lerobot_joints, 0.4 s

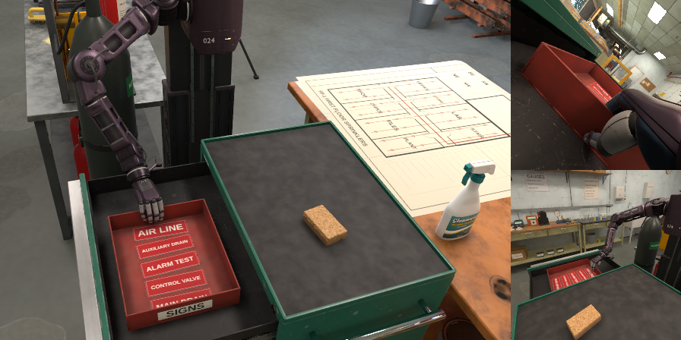R joints 61 58 -116 85 -52 -29 144, 517 -289 872, 37 8 -92, 91 18 38, 0, tips 13 31 104, 18 44 104, 4 40 104, -10 38 102, -23 40 91. Torso joints 801. Camera 1517 -443 1876, -71 31 -63, 34 94 8
{"j1.pos": 60.7, "j2.pos": 57.8, "j3.pos": -116.4, "j4.pos": 84.6, "j5.pos": -52.4, "j6.pos": -28.8, "j7.pos": 143.8, "grip.pos": 0, "thumb_x.pos": 13.4, "thumb_y.pos": 30.6, "thumb_z.pos": 103.7, "index_x.pos": 18.0, "index_y.pos": 43.6, "index_z.pos": 104.3, "middle_x.pos": 3.8, "middle_y.pos": 40.1, "middle_z.pos": 103.8, "ring_x.pos": -10.2, "ring_y.pos": 38.4, "ring_z.pos": 101.8, "little_x.pos": -23.4, "little_y.pos": 39.9, "little_z.pos": 90.9, "t1.pos": 800.5}

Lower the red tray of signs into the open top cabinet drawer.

{"j1.pos": 61.0, "j2.pos": 57.8, "j3.pos": -116.7, "j4.pos": 85.3, "j5.pos": -51.2, "j6.pos": -29.9, "j7.pos": 141.7, "grip.pos": 10, "thumb_x.pos": 13.5, "thumb_y.pos": 24.7, "thumb_z.pos": 104.0, "index_x.pos": 18.8, "index_y.pos": 50.3, "index_z.pos": 104.2, "middle_x.pos": 3.7, "middle_y.pos": 48.0, "middle_z.pos": 104.2, "ring_x.pos": -10.6, "ring_y.pos": 45.8, "ring_z.pos": 102.0, "little_x.pos": -23.8, "little_y.pos": 46.0, "little_z.pos": 91.0, "t1.pos": 800.4}
